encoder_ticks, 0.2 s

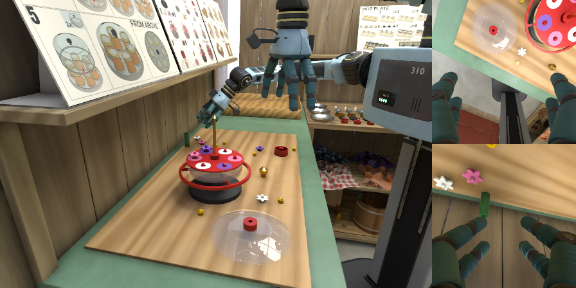R joints 62 76 -64 100 -119 53 126, 598 -418 134, 67 -5 -74, 9 100 1, 40, tips 19 -28 131, 19 28 131, -19 28 131, -19 -28 131. L joints 124 17 -105 67 -59 98 -41, 516 77 316, 0 0 -100, 0 -100 0, 112, tips 19 66 131, 19 -66 131, -19 -66 131, -19 66 131. Torso joints 648. Base. Camera 795 584 427, -22 -91 -36, -97 24 -1
2752,2913,1320,3187,689,2651,3477,40,19,-28,131,19,28,131,-19,28,131,-19,-28,131,3453,2236,855,2816,1379,3167,1582,112,19,66,131,19,-66,131,-19,-66,131,-19,66,131,648,0,0,2048

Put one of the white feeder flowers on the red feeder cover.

2708,2935,1309,3138,626,2623,3569,41,19,-28,131,19,29,131,-19,28,131,-19,-28,131,3453,2236,855,2815,1379,3167,1582,112,19,66,131,19,-66,131,-19,-66,131,-19,66,131,648,0,0,2048
